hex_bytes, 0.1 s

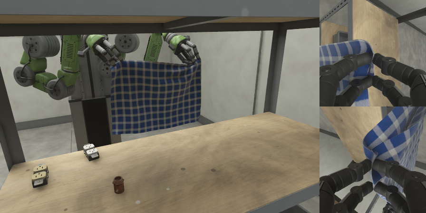R -179 69 850, 70 65 -30, -15 54 83, 0, tips 19 -7 145, 18 6 146, -18 9 148, -18 -6 149. L 163 84 986, 63 62 -47, 22 -72 -66, 0, tips 18 6 145, 18 -9 146, -18 -4 147, -18 4 147. Camera 1298, -1 30 95, 100 4 0

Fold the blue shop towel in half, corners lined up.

82C80F840800800800FFF8008008008008008008008008008008008007DF7D484A8247F9810FFF800800800800800800800800800800800800
